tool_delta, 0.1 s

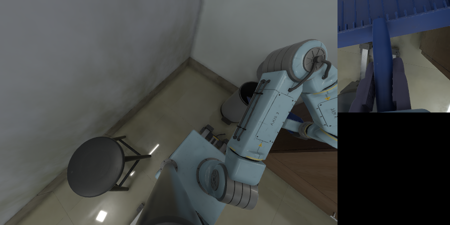R 608 560 143, 15 90 40, 94 0 -35, 21. Camera 1096, 0 93 36, 100 0 0

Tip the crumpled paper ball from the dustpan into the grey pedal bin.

R542499482500485500479
